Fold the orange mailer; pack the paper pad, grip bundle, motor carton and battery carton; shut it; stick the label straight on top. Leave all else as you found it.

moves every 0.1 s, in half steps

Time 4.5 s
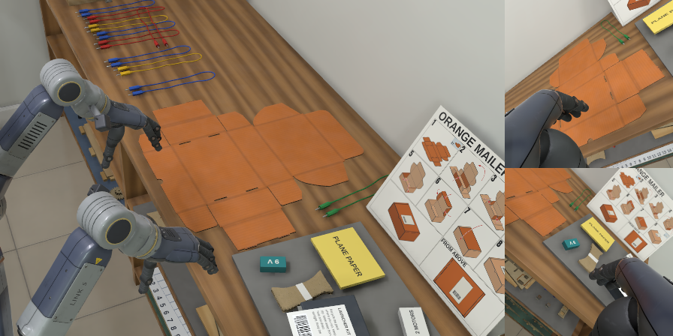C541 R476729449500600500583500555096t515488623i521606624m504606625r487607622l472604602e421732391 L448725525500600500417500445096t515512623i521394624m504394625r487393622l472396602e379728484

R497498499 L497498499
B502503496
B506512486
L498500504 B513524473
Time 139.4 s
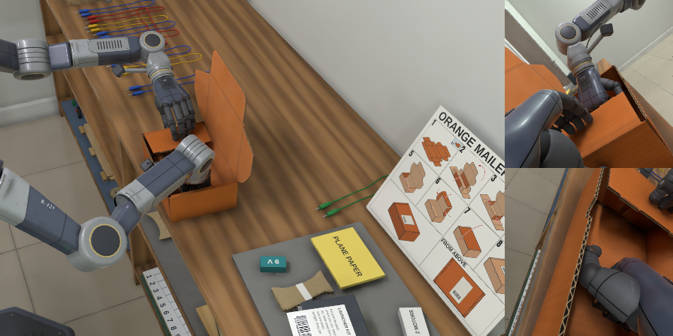C541 R475783548503599485488516598000t555591568i521542563m504541564r490538558l480538554e438731466 L463761589517590460465543583058t515489624i521416625m504416625r487417622l472415609e375725615

Rm503503498 L510526494532506513500m501501501e530468502
Rm503502500 L507518496522504508500
Rm503499502
Rm502497503
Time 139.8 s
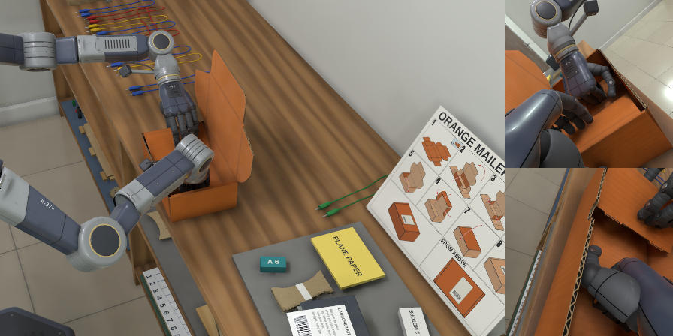C541 R474783548503599485488516598000t555591568i521542563m507543562r490538558l480538554e438731466 L464764588510596474466527590058t515489624i521417625m505416626r487417622l472415609e379721615

Rm499497503 Lm500502500
Rm496497504 Lt500496500i500503500m500501499r500503500l500504500
Rm496498504 L503504501503500501500t500495500i500505500r500505500l500506500
Rm496500503 L504508502507500503500t500495500i501500500
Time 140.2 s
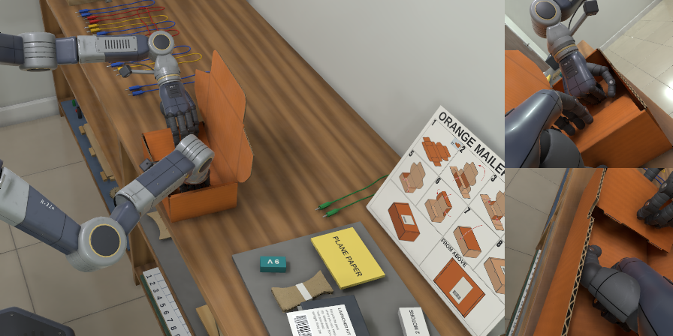C541 R474783548503599485488516598000t555591568i521542563m505538566r490538558l480538554e438731466 L465765588510596475466527590055t515487624i521418625m505416625r487419622l472418609e379721615

Rm497503501 L504508502508500505500t500496500m499500500r500505500l500506500
Rm499505499 L502508503507498503500t500496500i500499500r500505500l500506500
Rm502504498 L499508503508498502500t500501500i499501500r500501500l500499500
Rm503504498 L499508503509500503500t500494499i499505500m500502500r500502499
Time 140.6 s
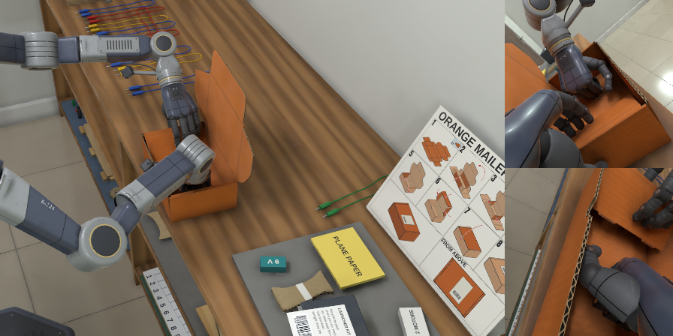C541 R475783548503599485488516598000t555591568i521542563m503541564r490538558l480538554e438731466 L465766589508598480465521591052t515483624i521417625m504416625r487422622l472424609e380720615

Rm503503498 L500508504508500505500l500497500
Rm503501499 L500510504507500503500t500494499i500505500m500503500r500501500
Rm503498501 L500510504508500502500t500496500i500505500m500503500r500501500l500502500
Rm502496502 L500508504509500503500i500505500
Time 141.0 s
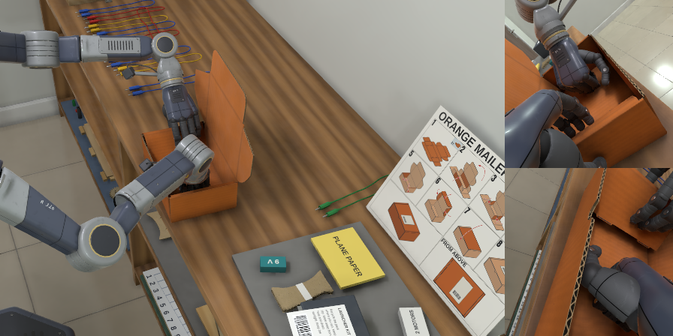C541 R474783548503599485488516598000t555591568i521542563m507542562r490538558l480538554e438731466 L465768590506599486465515592044t516478623i521420625m504419625r488422622l472421609e381719615

Rm500496502 L499508503508498505500t500497500m500503500l500502500
Rm497496503 L499508503507498503500t500497500i500505500m500503500l500502500
Rm496498503 L499506503508500502500t500497500m500503500l500502500
Rm496501503 L499506503507500503500t500497500i500505500m500503500l500503500
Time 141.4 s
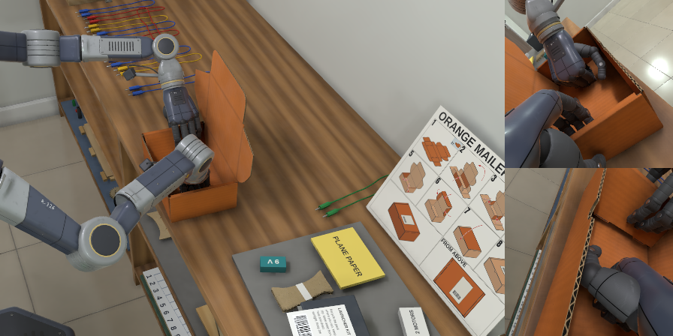C541 R474783548503599484488516598000t555591568i521542563m505537565r490538558l480538554e438731466 L465770591503600492464509593037t516475624i521423626m504422625r488423621l472424609e381718615

Rm497505501 L500502500504500502500t500497500m500503500l500503500
Rm499506501 L500500500t500497500i499505500m500503500r500501500l500503500
Rm501505500 Lt500497499i499505499l500503500
Rm503505499 Lt500496499i500506499m500503500
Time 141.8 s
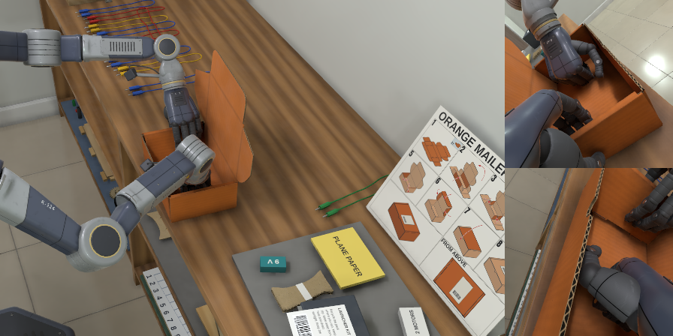C541 R475783548503599485488516598000t555591568i521542563m503542564r490538558l480538554e438731466 L465770591502600493464507593032t516473624i521426626m504425625r488424621l472428609e382718614

R500500500500500500500m503503499 Lt500494499i500506499m500503500r500501500l500502500
Rm503500500 Lt500493499m500503499
Rm503496501 Lt500492498i500506499m500503499r500501500
Rm502495500 Lt500491498i500507499m500504499r500501500l501502500
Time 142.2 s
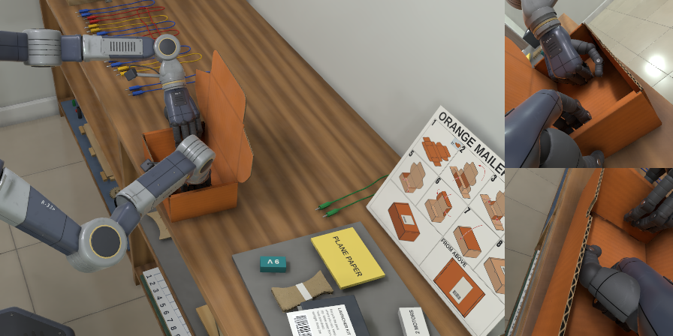C541 R475783548503599485488515598000t555591568i521542563m507542564r490538558l480538554e438731466 L465770592502600493464507593027t516470623i521428625m504427625r488424621l472429609e382718615

Rm500494499 Lt501490498i500507499
Rm497495499 Lt501490498i499508499m500503500r500502500
R496502498m496497500 Lt501489497i499508498m500504499l500502500
R492508495496500500500m496501501 L496498498t501489496i499509498m500505499r500502500
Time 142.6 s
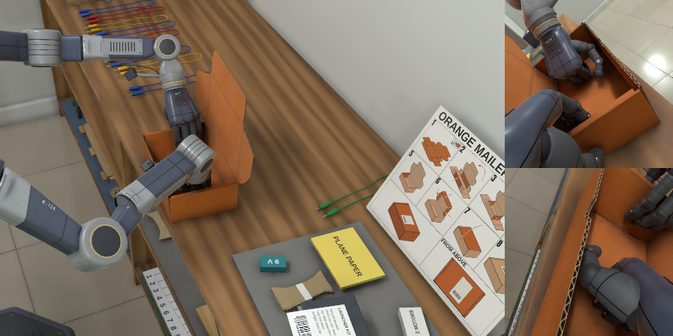C541 R475783548503599485488515598000t555591568i521542563m505536563r490538558l480538554e438731466 L465770592502600493464507593022t516467623i521431625m504430625r488426621l473431609e382718615

R491512494494500502500m497506502 L496500498t501487496i500510498r500502500l500502500
Rm499507503 L497502499506500501500t501486496r500502500
Rm501507503 L499504503508500502500t502485495i500511497m500505499r500502500
Rm503506503 L499508503508500505500t502484494i499512497r500502500l500501500
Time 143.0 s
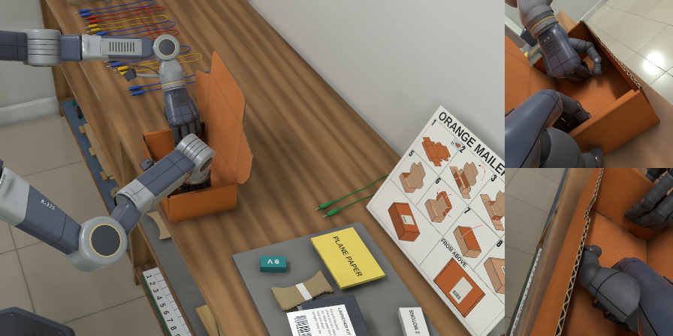C541 R475783548503599484489517598000t555591568i521542563m503541562r490538558l480538554e438731466 L465770592502600496464504593021t516467623i521431625m504430625r488429621l473433609e382717615

Rm503505504 L499510506507500503500t502482494i499513497m500506499r500502500
Rm503502506 L498510508506500501500
Rm502500507 L499510510504500502500t502480493i500514497m500506499r500503500
Rm501499506 L499510513
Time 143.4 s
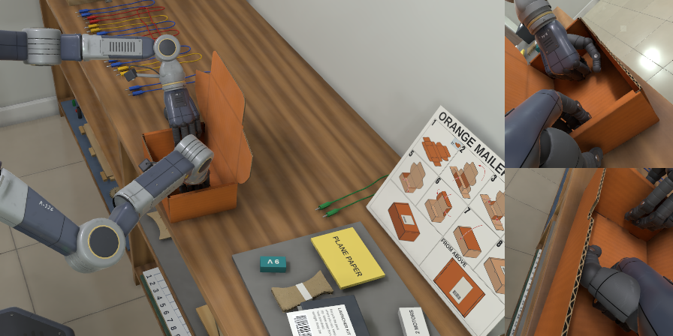C541 R474783547503599484489516598000t555591568i521542563m508543565r490538558l480538554e438731466 L465770592501600499465501594020t516466623i521431625m504430625r488430621l473434609e383716614

Rm498498505 Lt502479491i499515496m500508498r500503499
Rm497496503 L498512511t502478491i499516495r500503499
Rm497496500 L498510511t502477490i499516495r500503499
Rm496498497 L498510511
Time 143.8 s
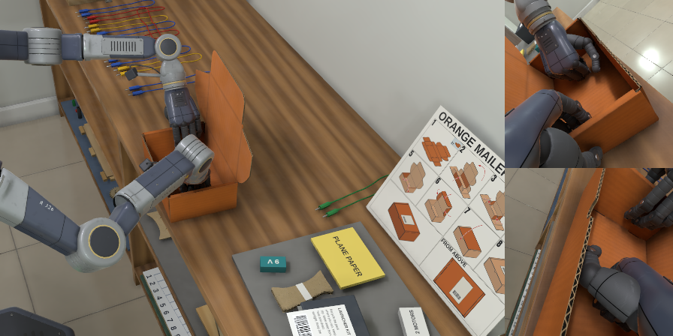C541 R474783548503599485489516598000t555591568i521542563m505538567r490538558l480538554e438731466 L465770593501600499465502594019t516465623i521431625m504431625r488431621l473434609e383716614

Rm496502494 Lt502476490i499518495m501508498
Rm498503495 Lt502475489m501509498
Rm501504497
Rm503505499 Lt502474488i499520494m500510497r500504499
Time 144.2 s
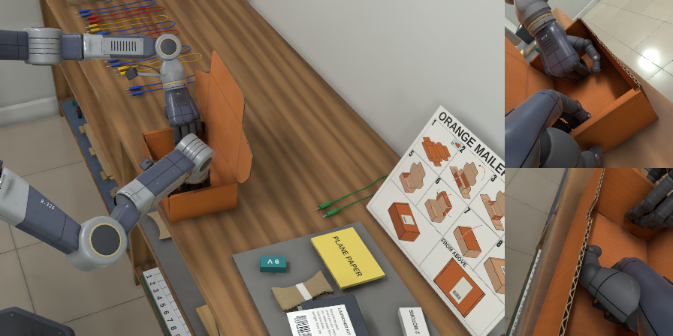C541 R474783548503599484489516598000t555591568i521542563m503540561r490538558l480538554e438731467 L465770593501600498465502594019t516465623i521431625m504431625r488431621l473434609e383716614

R496514493m503505502 Lt503473487
Rm503503505
Rm503500508 Lt503471486i499521493m500511497
Rm502500508
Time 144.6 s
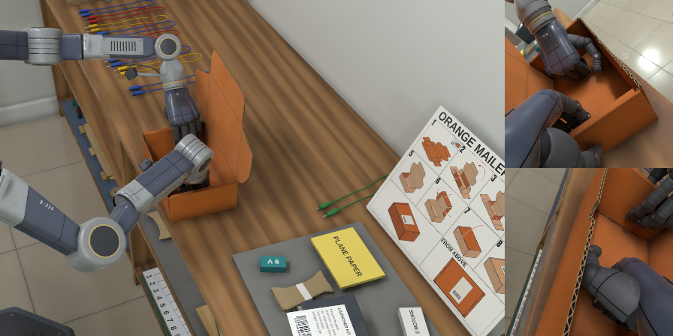C541 R474783548503599484488516598000t555591568i521542563m507542563r490538558l480538554e438731466 L465770593501600499465502594018t516464623i521431625m504431625r487431621l473434609e383716614

Rm500500508 Lt503469484i499522492
Rm497499507
Rm497499505
Rm497500502
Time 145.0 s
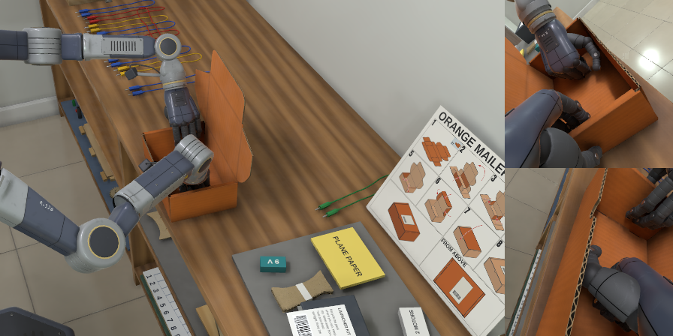C541 R474783547503599485489516598000t555591568i521542563m506539567r490538558l480538554e438731466 L465770593501600499465501594018t516464623i521432625m504431625r487432621l473434609e383716614

Rm497502499 L498510508
Rm497503496
Rm498503496 L498508508
Rm501503496 L498504508
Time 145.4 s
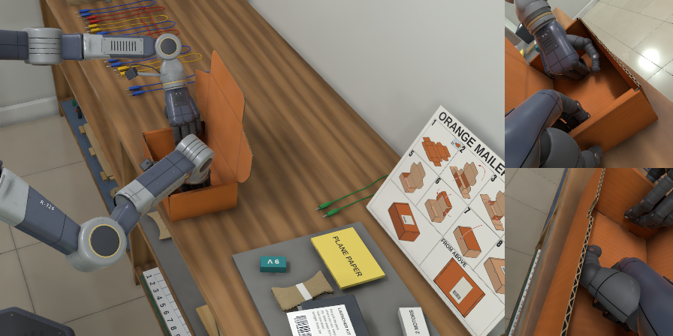C541 R475783548503599484489516598000t555591568i521542563m503541563r490538558l480538554e438731466 L465770593501600499465502594018t516464623i521432625m504431625r487432621l473434609e383716614

Rm503502498 L498500508
Rm503501500 L498494508
Rm503499503 L499492506i500520494m501510497r501504499
Rm503498506 L499490503t503471485i500521493m501511496r501504499l500502500
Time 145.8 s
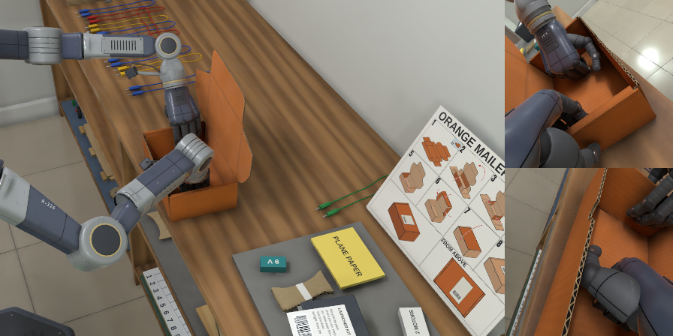C541 R474783549503599484488516598000t555591568i521542563m506541561r490538558l480538554e438731467 L465770594500600499465501594010t516460622i521435624m504435624r488434620l473434609e383716615

Rm502499508
Rm500500509 Lm500507498r500502500l500504500
Rm497502507
Rm496504505
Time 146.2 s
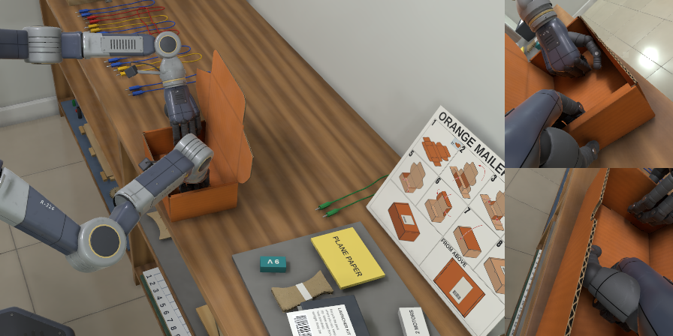C541 R474783548503599484488516598000t555591568i521542563m507538566r490538558l480538554e438731466 L465770595500600500464500593004t515458621i522439623m504438623r488437620l472437609e383716615

Rm497506502 Lt504473486i498517494m500508497r500502500l500502500
R496508498m497507502 L501496497
R493480497m499506501 L499500498
R493448500m500504499 L499502498t504471485i499518494m501509497r500502500l501502499
